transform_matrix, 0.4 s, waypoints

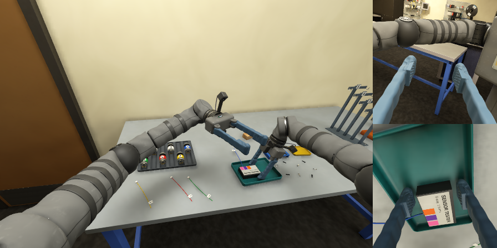R 687 -152 28, -11 23 -97, -91 -42 0, 68. L 481 -56 326, -66 -75 3, -75 66 2, 60. Camera 106 26 599, 81 25 -53, 30 -96 0
right matrix: 0.408 -0.906 -0.108 0.687 -0.876 -0.422 0.234 -0.152 -0.258 0.000 -0.966 0.028; gripper: 0.068
left matrix: 0.033 -0.752 -0.659 0.481 0.010 0.659 -0.752 -0.056 0.999 0.018 0.029 0.326; gripper: 0.060

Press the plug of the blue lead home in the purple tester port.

right matrix: 0.408 -0.906 -0.109 0.689 -0.876 -0.422 0.234 -0.158 -0.258 0.000 -0.966 0.076
left matrix: 0.033 -0.752 -0.659 0.481 0.009 0.659 -0.752 -0.056 0.999 0.019 0.028 0.326
